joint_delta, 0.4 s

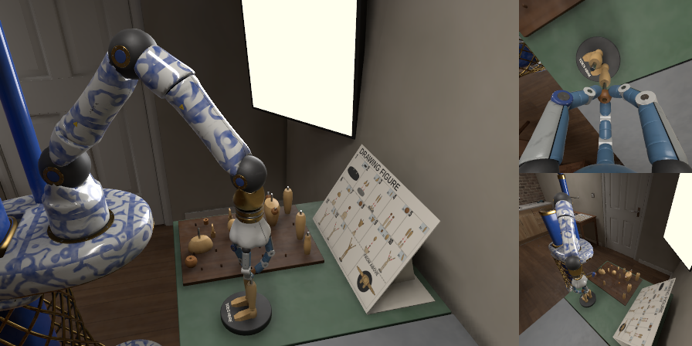R joints 18 34 -14 106 12 42 15, 455 -222 170, 0 0 -100, 59 -81 0, 14, tips 0 -15 146, 12 7 146, -14 8 146. Torso joints 588. Base. Camera 332 -933 828, 18 85 -49, 98 -21 -2

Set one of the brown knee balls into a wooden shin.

R502507502501502491498486t500509496i490493494m511493495 B500500500
